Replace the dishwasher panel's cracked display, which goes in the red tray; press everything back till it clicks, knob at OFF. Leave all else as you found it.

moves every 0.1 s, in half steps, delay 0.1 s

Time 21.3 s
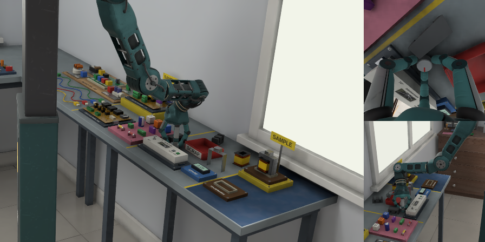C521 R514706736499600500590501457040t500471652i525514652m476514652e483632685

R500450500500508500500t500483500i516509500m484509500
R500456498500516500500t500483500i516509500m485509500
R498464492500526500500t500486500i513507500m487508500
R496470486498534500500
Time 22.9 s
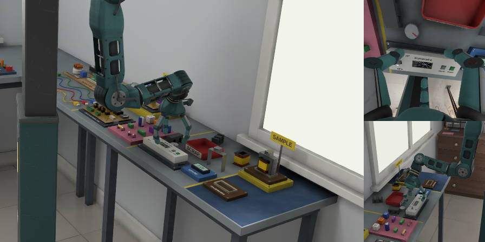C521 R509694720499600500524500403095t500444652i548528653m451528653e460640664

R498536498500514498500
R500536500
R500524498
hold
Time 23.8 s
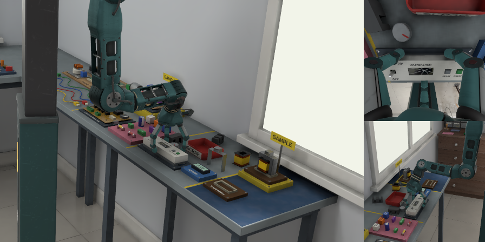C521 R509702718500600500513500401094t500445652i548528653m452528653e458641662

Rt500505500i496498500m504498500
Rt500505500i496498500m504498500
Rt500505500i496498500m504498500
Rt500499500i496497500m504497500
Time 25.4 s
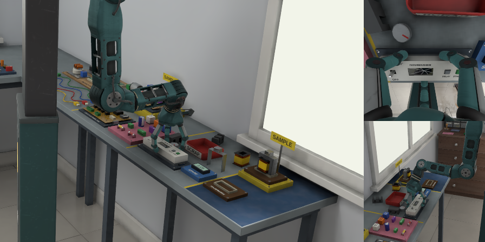C521 R509702718500600500513500401079t500451652i539522653m457525653e458641662

Rt500516498i480489494m519489496
Rt500524494i470483488m530483490
Rt500522493i469482487m532482489
R498496500t500519494
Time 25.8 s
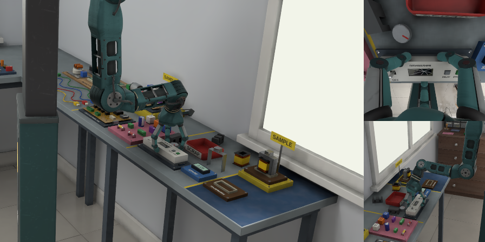C521 R509702718500600500513500401068t500460651i534520652m458524652e458641662

R500492502i473484489
R500488502t500516495
R500484502
R500480502t500514496i475486489
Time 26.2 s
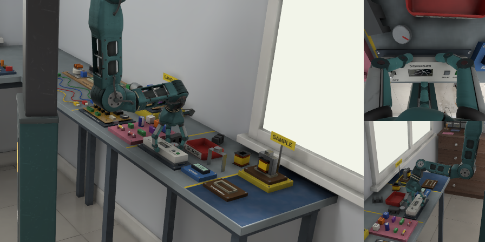C521 R510702719500600499513499401065t500464651i531518651m456525653e458641663

R498480500
R500480500
R502472500
R502462500
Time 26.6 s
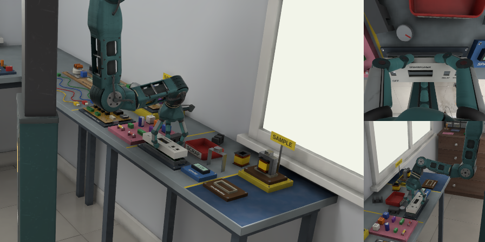C521 R509697719500600500513500401063t500466650i529517651m455526652e458640663

R500460500
R500468500
R500482500
hold
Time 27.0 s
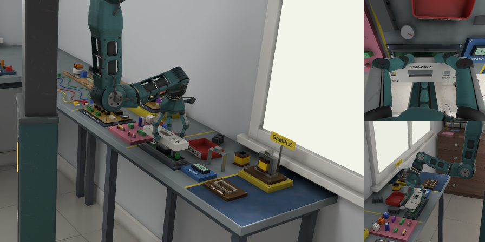C521 R509690719500600500513500401063t500466650i529517651m455526652e459640663

hold
hold
R500496500
R500484500e502484500
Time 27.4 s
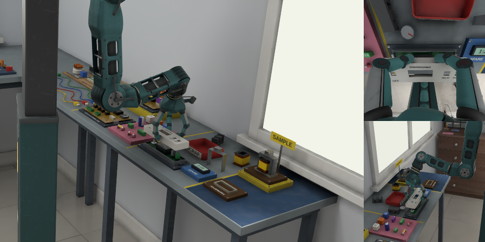C521 R510690719500600500513500401063t500466650i529517651m455526652e459640663

R500474500e500472500
R500474500i477488490e500470500
R498488500i477488490
Ri477488490
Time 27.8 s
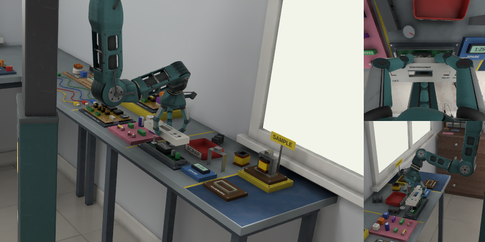C521 R509685719500600500513500401063t500466650i529517651m455526652e459636663

R500500500i477488490
Ri477488490
Ri477488490
R502498498i477488490
R512498482500504500500i477488490
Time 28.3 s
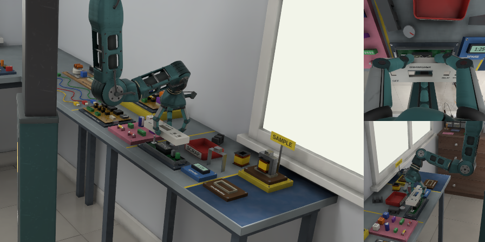C521 R509685719500600500513500401063t500466650i529517651m455526652e459636663

R526498464500510500500i477488490
R542498440500518500500i477488490
R556498422500524500500i477488490
R562500410500526500500i477488490
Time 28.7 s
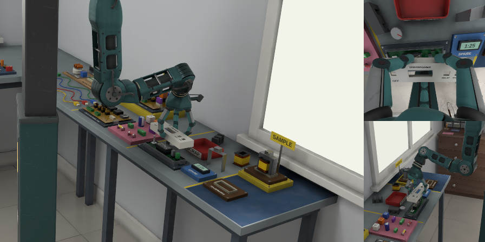C521 R516685710500600500504500400063t500466650i529517651m455526652e459636662

R564500408500528500500i477488490
R564500410498528500500i477488490
R564500410498526500500i477488490
R564500410498526500500i477488490
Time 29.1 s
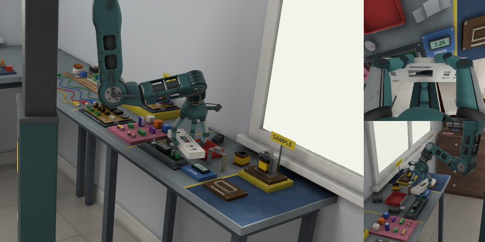C521 R529685691499600501484501401063t500466650i529517651m455526652e461636662

R566500410498528500500i477488490
R564500416498530500500i477489490
R560498424498534500500i477489490
R558498428498536500500i477489490
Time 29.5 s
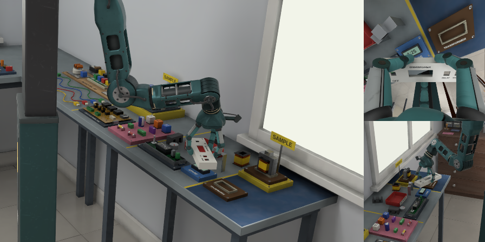C521 R543685673499600501464500407063t500466650i529517651m455526652e470635660

R558500430498538500500i477489490
R556500430498538500500i477489490m535481489
R558498430498538498500i477489490m535481489
R558498428500538498500i477489490m535481489
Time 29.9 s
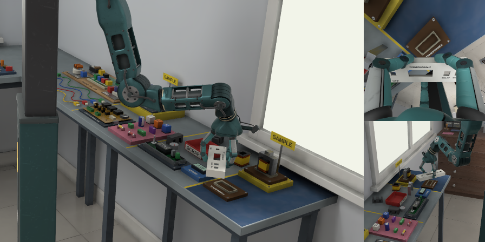C521 R555685658499600500440500420063t500466650i529517651m455526652e479632656

R558500428500538500500i477489490m535481489
R558500428500538500500i477489490m535481489
R558504430498538500500i477489490m535481489
R554518434498538500500i477489490m535481489
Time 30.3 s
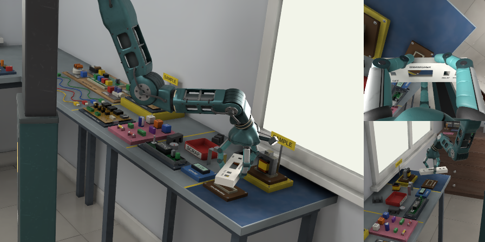C521 R569685641498600501418499443063t500466650i529517651m455526652e492627649

R550534438498538500500i477489490m535481489
R540554450500538500500i477489490m535481489
R530568464500538500500i477489490m535481489
R516572482498532498500i477489490m535481489
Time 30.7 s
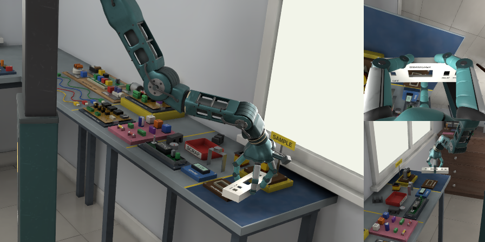C521 R577694631498600502406498465063t500466650i529517651m455526652e500622645

R506562494498526498500i477489490m535481489
R500548500i477489490m535481489
R500532500t500511496i477489490m535481489
R500518502500500500500i477489490m535481489
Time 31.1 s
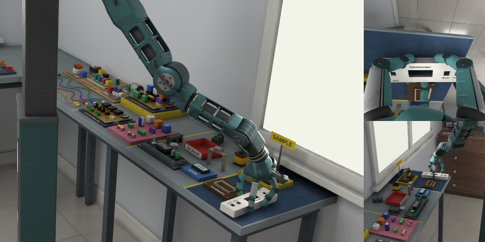C521 R578706629498600501402499479062t500466650i529517651m455526652e506617643

Ri477490490m535481489
Ri477490490m535481489
Ri477490491m535481489
Rt500508497i481492493m529484493
Rt500503499i493497498m512494499
R498500500t500499500i501500500m500500501
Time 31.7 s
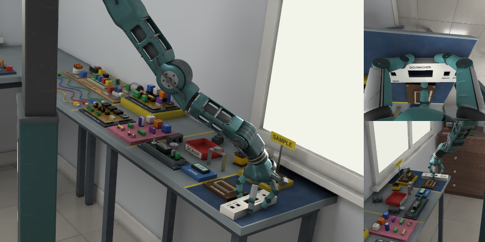C521 R578707629498600502402499479062t500467650i529517650m455526652e509615642

R500498500t500499500m499500500
R500496500t500498500i502501500
R500486500t500497500i502501500m499500500
R500474500t500493501i506503501m497502500
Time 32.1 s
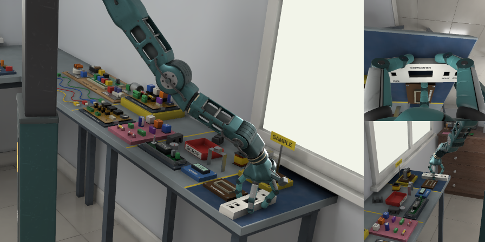C521 R578707629498600501402498479067t500465650i530517651m452528653e508615643

R500470500t500483502i515509501m491505500
R500472500t500482502i516509501m491505499
R498484500i512507501m495503500
R500494500m500500499
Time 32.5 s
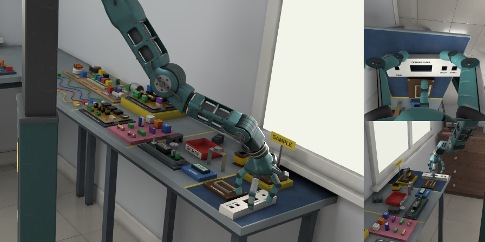C521 R578701629498600502402499479092t500449652i543525652m445532653e504619644

Rm503499500
Rm504498500
R500498500500500498500t500503500i498499500
R498478502498496496500t500509500i493496500m506496500
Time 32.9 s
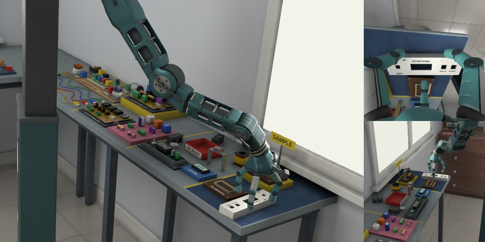C521 R578700629498600501402499479098t500444652i548528652m447531652e503619644

R492454508498488492500t500512500i490494500m510494500
R478438526498478486500t500512500i490494500m511494500
R460438548496472482500t500510500i490494500m511494500
R444452566494468478500t500504500i496497500m510494500
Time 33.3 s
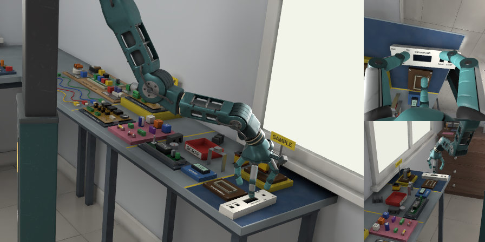C521 R576691633506600500405506469074t500458652i538522653m457525652e495625647

R438470576496466478500t500503500i496498500m509495500
R434486580496466480500t500511498i486492496m512493497
R434494582496466480500t500501500i498499500m501500500
R434498580496466478500t500503500i496498500m504497500
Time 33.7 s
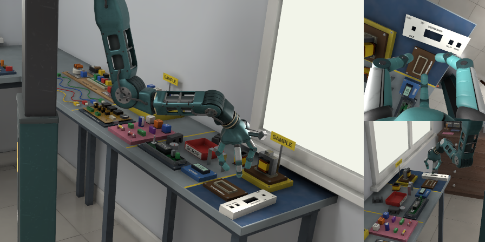C521 R563685648522598499417518447051t500467651i528516651m469518651e475633655

R436498580496466478500t500496501i505503501m498501501
R436498580496466478500i503502501
R436498580496466480500
R436500578496466486500
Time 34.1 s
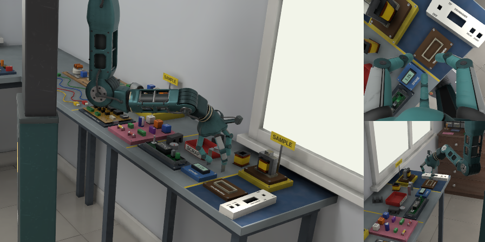C521 R550684665537593503436528428056t500464652i531518652m468518652e455636660

R438500578496466492500
R438502578494466502500
R440504578492466514500
R440504580490468520500
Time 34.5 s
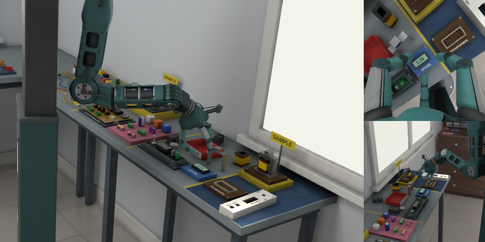C521 R535684684536593509459524412057t500463652i532518653m468519652e441635659

R442504580490466520500
R442504580490466518500
R440504580490466520500
R440506580490466520500
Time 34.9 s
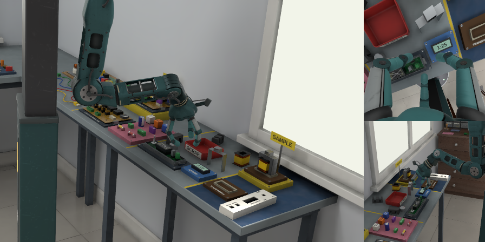C521 R524685698524597508476513404057t500463652i532518653m468519652e443635657

R442512578490468520500
R444526574490468520500
R450540570490468520500
R464550550492470516500
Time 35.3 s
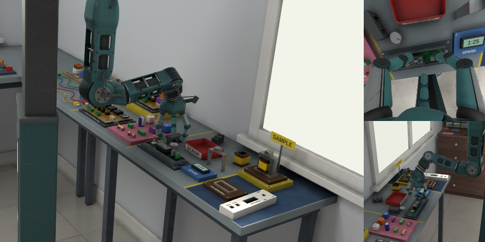C521 R511689714509600503499503400057t500463652i532518653m468519652e450636657

R480556528494478512500
R494552510498488508500
R498542502
R500522498
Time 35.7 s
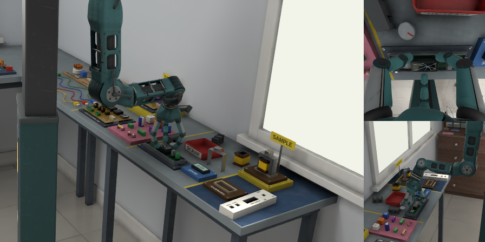C521 R507701720500600500512500401057t500463652i532518653m468519652e457636662

R500508498
hold
hold
Rt500504501i495497500m503498501
Rt500510501i490495500m508495501
